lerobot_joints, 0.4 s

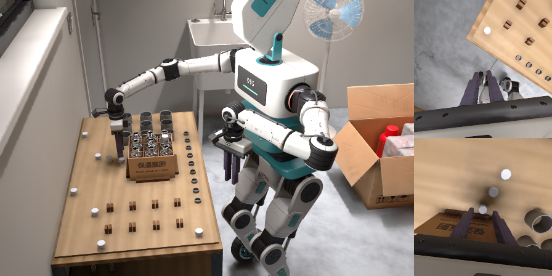R joints 78 35 -83 57 82 -85 41, 593 -313 74, 0 0 -100, -34 -94 0, 48. L joints 90 60 -80 125 96 -98 86, 363 239 206, 0 0 -100, 36 -93 0, 20. Torso joints 350. Base. Camera 1030 1347 1145, -39 -76 -51, -89 46 0
{"right_j1.pos": 77.9, "right_j2.pos": 35.4, "right_j3.pos": -82.7, "right_j4.pos": 57.1, "right_j5.pos": 81.8, "right_j6.pos": -84.9, "right_j7.pos": 41.3, "right_grip.pos": 38, "left_j1.pos": 89.9, "left_j2.pos": 60.2, "left_j3.pos": -79.5, "left_j4.pos": 125.0, "left_j5.pos": 96.1, "left_j6.pos": -98.5, "left_j7.pos": 86.2, "left_grip.pos": 15, "t1.pos": 350.3, "forward.pos": 0.0, "left.pos": 0.0, "turn_left.pos": 0.0}

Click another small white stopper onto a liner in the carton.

{"right_j1.pos": 75.9, "right_j2.pos": 34.2, "right_j3.pos": -85.9, "right_j4.pos": 54.5, "right_j5.pos": 82.9, "right_j6.pos": -80.1, "right_j7.pos": 40.4, "right_grip.pos": 38, "left_j1.pos": 90.1, "left_j2.pos": 60.2, "left_j3.pos": -79.4, "left_j4.pos": 125.0, "left_j5.pos": 96.2, "left_j6.pos": -98.6, "left_j7.pos": 86.2, "left_grip.pos": 15, "t1.pos": 349.1, "forward.pos": 0.0, "left.pos": 0.0, "turn_left.pos": 0.0}
